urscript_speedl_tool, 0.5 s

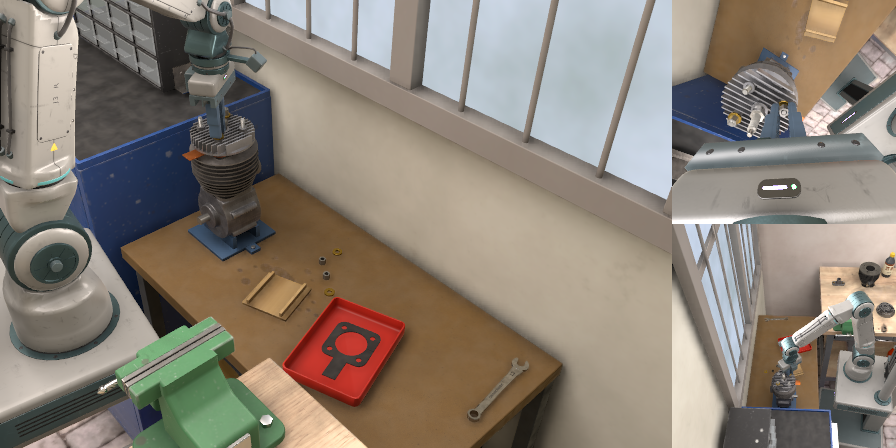R -206 664 1133, 0 100 0, -20 0 -98, 12. Base. Camera 943, 1 61 79, 100 -2 0

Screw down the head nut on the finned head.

speedl(in_tool([0.000, -0.002, 0.000, -0.01, 0.00, 2.04]), a=5)
rq_move(255)
set_base([0.000, 0.000, 0.000])
